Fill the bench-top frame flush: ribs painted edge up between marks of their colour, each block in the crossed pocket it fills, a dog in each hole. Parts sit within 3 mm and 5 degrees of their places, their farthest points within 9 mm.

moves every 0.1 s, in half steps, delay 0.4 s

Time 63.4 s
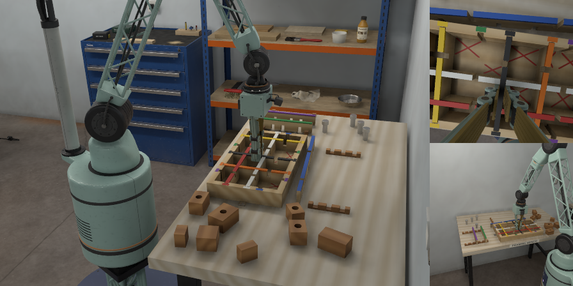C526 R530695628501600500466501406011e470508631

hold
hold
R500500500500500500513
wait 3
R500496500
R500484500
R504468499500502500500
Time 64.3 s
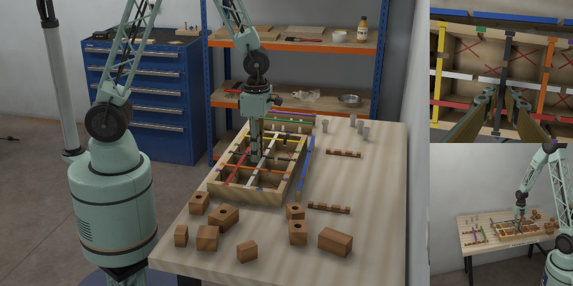C526 R530695628501600500466501406024e470508631

R515450495500512500500
R532444489500526500500
R549454483501548502500
R561474481501568502500
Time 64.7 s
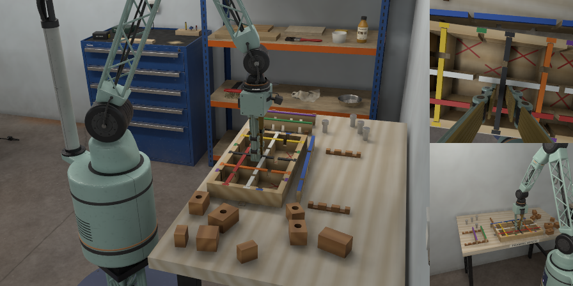C526 R530693628501600500465501406024e469507631

R565490479501578502500
R561496481500580500500
R558500479500580500500
R557502482497578499500
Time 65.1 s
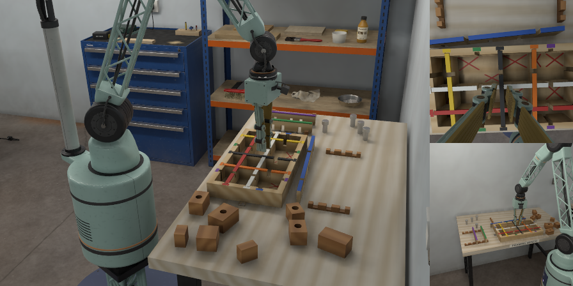C526 R537682626501600500444501417024e463505631

R558502479497578499500
R559502481499578498500
R562504478499572498500
R561508481499562498500
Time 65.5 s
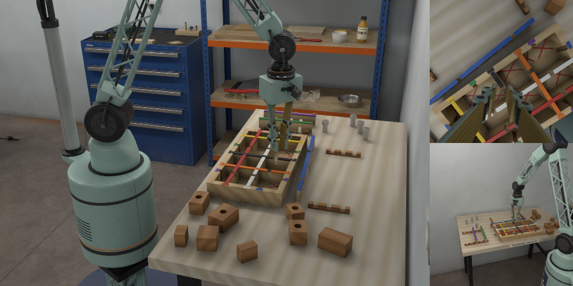C526 R549682621499600501408500461024e471508628

R557518482499542498500
R548526485499524496500
R532528489499510496500
R515524495
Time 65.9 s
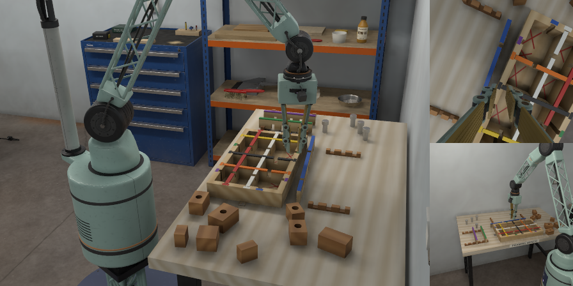C526 R562682617499600500401499513024e479513626

hold
hold
hold
hold
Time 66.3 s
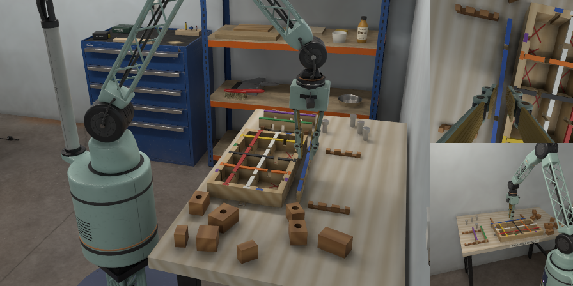C526 R570687614499600500405499530024e488518624

R500512500
R499524498
R499536498
R500534500
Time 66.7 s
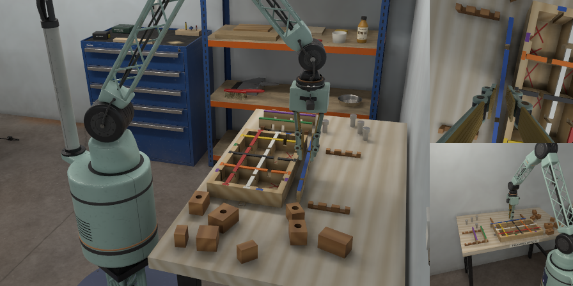C526 R570688614500600500404500529024e489518624

R501526502
R500518500
hold
hold
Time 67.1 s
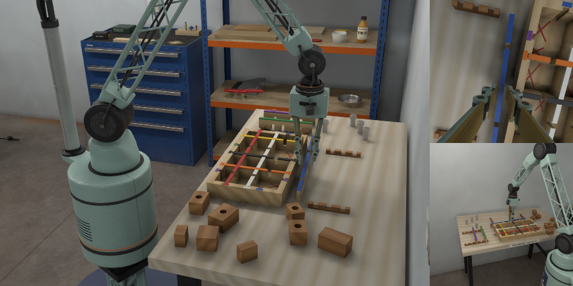C526 R570693614500600500404500529024e492520624

R498502501
hold
R498502501500500500476
R498502501
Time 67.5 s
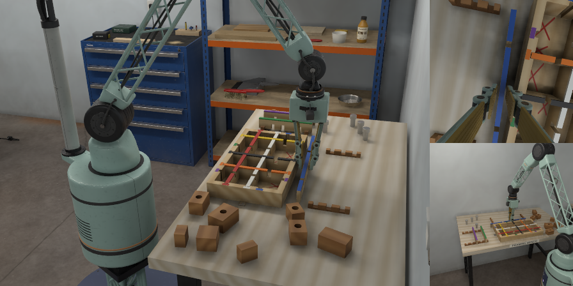C526 R570696614500600500404500529024e494522623

hold
R500502500
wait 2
R500498500
R500484500
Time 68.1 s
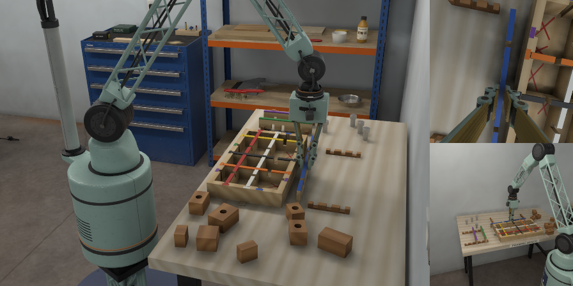C526 R570697614500600500404500529011e494522623

R500464500
R498436501
R492418501
R469416502500502500500
R442430504500506500500
